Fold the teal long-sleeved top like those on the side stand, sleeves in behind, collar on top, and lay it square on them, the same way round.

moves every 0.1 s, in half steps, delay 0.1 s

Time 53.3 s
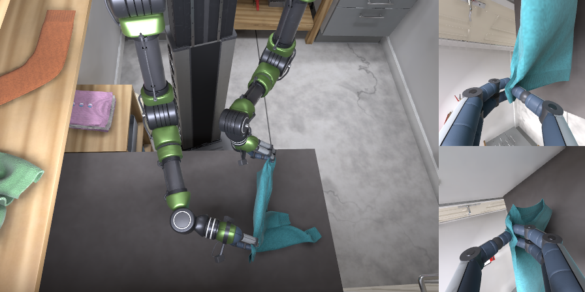C565 R542740280578560482441580514000t500492643i512509645m488510645e466704375 L559740354582554481447584513000t500507644i512491646m488491646e563708438

hold
hold
hold
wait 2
R477520507502500504500 L478520508501500506500
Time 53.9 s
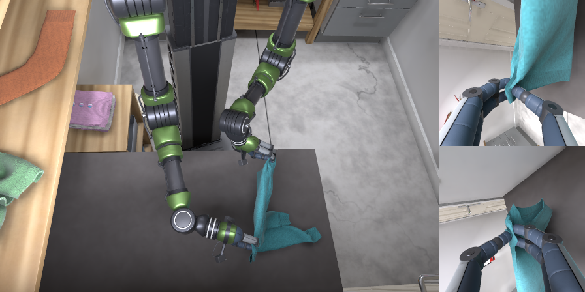C565 R542740280578560482441580514000t500492643i512509645m488510645e467704375 L560740354582554481447584513000t500507644i512491646m488491646e563708438

R454540513501500508500 L456540514503500512500
R437560519503500512500 L438558517504500518500
R430566521503500512500 L431564520505500519500
R427570521504500514500 L428568520505500519500
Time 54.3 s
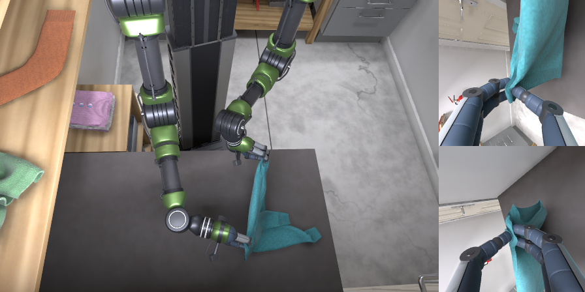C565 R536746282575564482438577515000t500492643i512509645m488510645e465705376 L553746356579559482443581514000t500507644i512491646m488491646e563708438

R427572521503500515500 L430570521504500521500
R428572520503500515500 L431572520504500521500
R430572518503500515500 L431572520504500521500
R431572520503500515500 L431572520504500521500
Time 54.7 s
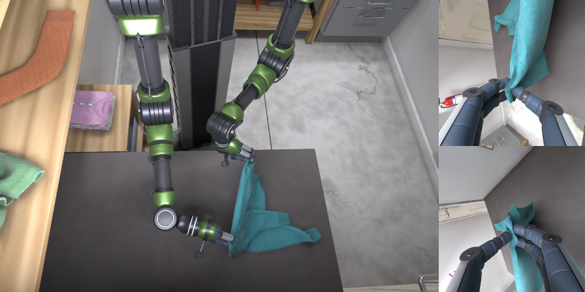C565 R523759285569570484432571516000t500492643i512510645m488510646e462706379 L541759359571568483434573516000t500508644i512491646m488491646e562708436

R431572520503500515500 L431572520504500521500
R431572520503500515500 L431572520504500521500
R431572520503500515500 L434574519504500521500
R434572519503500512500 L434574519505500519500
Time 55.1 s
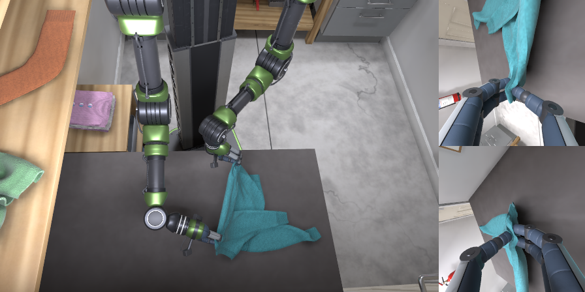C565 R514769287564575485427566517000t500492643i512510646m488510646e461706379 L531769361565575485427567517000t500508644i512491646m488491646e561708435

R437572519503500512500 L437572519505500519500
R444568517503500510500 L441568517505500517500
R448562515503500510500 L449562516503500515500
R454556513 L456556514
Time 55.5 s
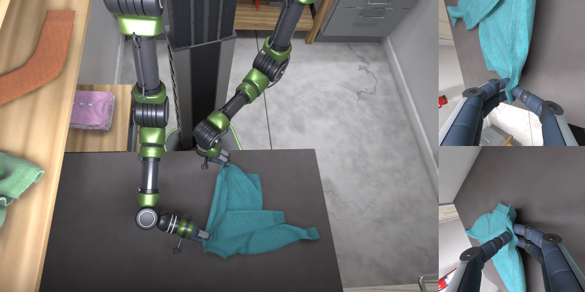C565 R504780289560579486423562518000t500492643i512510646m488510646e459705377 L521780363558581487422559519000t500508644i512491646m488491646e558708432

R462548513 L462548513501500508500
R469540511500500503500 L469542511501500506500
R475532509500500503500 L475532509501500506500
R484522508 L483522505
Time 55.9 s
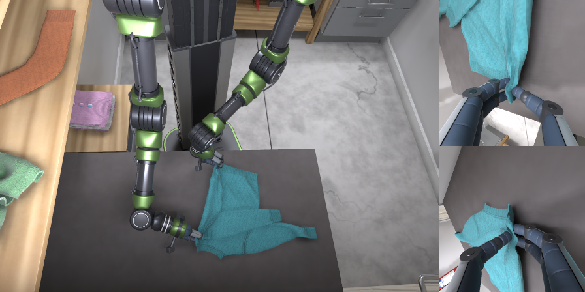C565 R497788291558580486422560519000t500492643i512510646m488510646e458704373 L515788365554583487419556519000t500508644i512491646m488491646e555707430

hold
L498504503
hold
R500498503
hold
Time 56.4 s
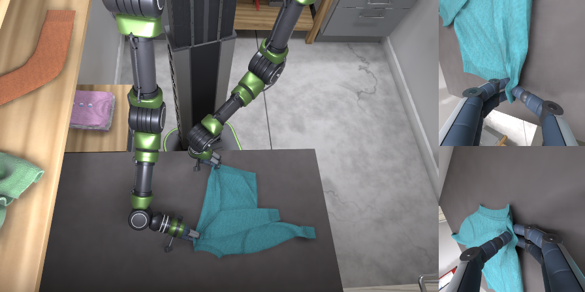C565 R496791291558581486422559519000t500492643i512510646m488510646e457703371 L513790365553584488419555519000t500508644i512491646m488491646e554707428

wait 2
R498496503t500505498i500495498m500495498 L498500503t500494498m500506498
R493494502t500500499i500499499m500499499 L493502505t500499499i500502499m500502499
R489492504t500488502i500509501m500509501 L491500505t500511501i500491500m500490500
R489490504t500485502i500512501m500512501 L489498504t500515502i500487501m500487501
Rt500484502i500512501m500512501 L492498504t500516502i500486501m500486501
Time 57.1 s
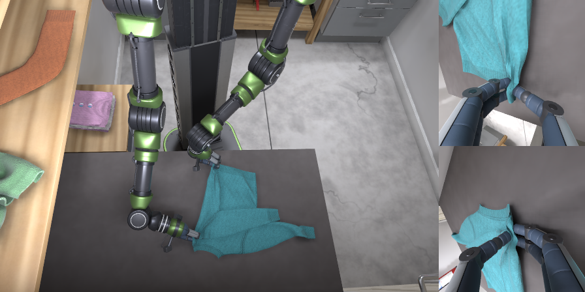C565 R495790292558581486422559519004t500490643i512511646m488511646e457703371 L512790365553584488419555519002t500510644i512490646m488490646e554707428

Rt500492501m500507500 L495498503t500509501i500492501m500492501
Ri500503500 Lt500503500i500497500
R498498503i500502500m500502500 L498498503t500502500i500499500m500498500
R489498504 L488498506m500499500
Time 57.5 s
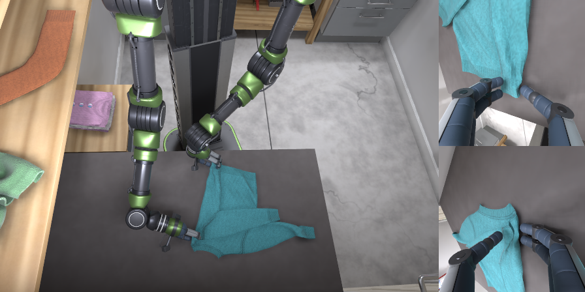C565 R494789292558581486422559519029t500476645i512522647m488522646e456704372 L511790366553584488419555519028t500523645i512478647m488478647e553707428

R477496507t500498500i500503500m500503500 L475498509t500504500i500497500m500497500
R463492512 L460496512t500504500
R450486514t500496500i500504500m500504500 L453490514500500503500t500506500i500496500m500497500
R442476518 L453480514503500512500t500506501
